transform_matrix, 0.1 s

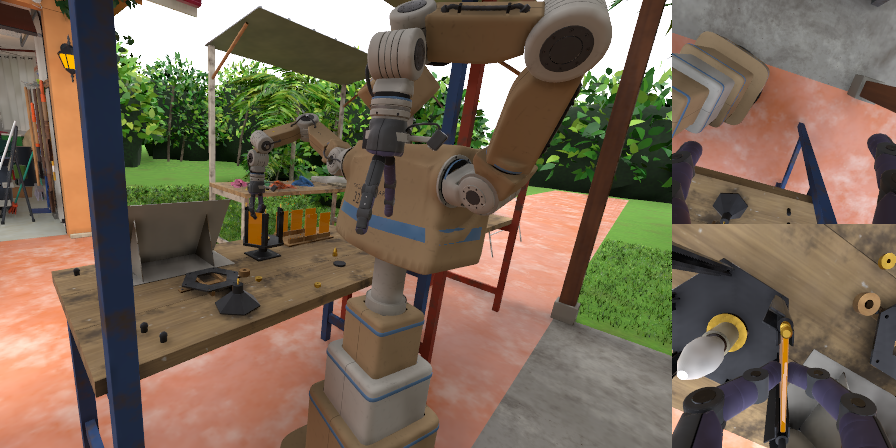R 228 -596 199, 2 2 -100, 72 69 3, 0, tips 0 -8 145, 0 7 146. L 314 284 410, 0 0 -100, 82 57 0, 126, tips 0 75 146, 0 -74 147. Base. Camera 640 673 515, -52 -82 -24, -85 52 9
right matrix: -0.692 0.721 0.018 0.228 0.722 0.692 0.024 -0.596 0.005 0.030 -1.000 0.199; gripper: 0.000; thumb: 0.000 -0.008 0.145; index: 0.000 0.007 0.146
left matrix: -0.573 0.819 0.003 0.314 0.819 0.573 -0.001 0.284 -0.002 0.002 -1.000 0.410; gripper: 0.126; thumb: 0.000 0.075 0.146; index: 0.000 -0.074 0.147
base: 0.000 0.000 0.000

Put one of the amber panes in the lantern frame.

right matrix: -0.693 0.720 0.019 0.229 0.721 0.693 0.026 -0.596 0.006 0.031 -0.999 0.199; thumb: 0.000 -0.010 0.145; index: 0.000 0.009 0.146
left matrix: -0.573 0.819 0.003 0.315 0.819 0.573 0.000 0.284 -0.001 0.002 -1.000 0.410
